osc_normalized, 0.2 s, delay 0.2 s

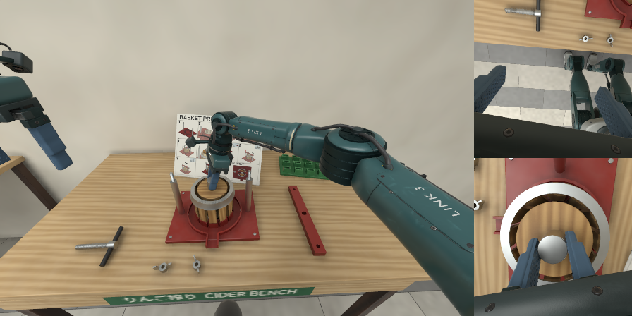R 551 63 163, -7 25 -97, 96 27 0, 31. L 363 327 391, -1 -1 -100, -15 -99 1, 110. Base. Head -2 34. Camera 118 -4 549, 83 -3 -56, -4 -100 0

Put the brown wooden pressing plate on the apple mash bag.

[0.000, 0.000, -0.031, 0.000, 0.000, 0.000, 0.73, 0.000, 0.000, 0.000, 0.000, 0.000, 0.000, -1.00, 0.000, 0.000, 0.000, 0.000, 0.000]
